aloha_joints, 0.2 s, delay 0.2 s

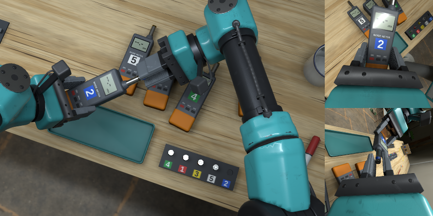R joints -13 65 43 52 95 -168, 713 68 177, -45 85 -28, 28 43 86, 19. L joints 0 31 96 36 37 -92, 657 198 147, 34 -64 -69, -88 -47 -1, 55. Camera 491 11 920, 21 2 -98, 11 -99 0
[0.001, 0.541, 1.670, 0.634, 0.654, -1.614, 0.58, -0.231, 1.130, 0.752, 0.909, 1.663, -2.927, 0.20]

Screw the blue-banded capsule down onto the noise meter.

[0.002, 0.541, 1.669, 0.636, 0.655, -1.616, 0.48, -0.231, 1.130, 0.752, 0.909, 1.663, -2.928, 0.08]
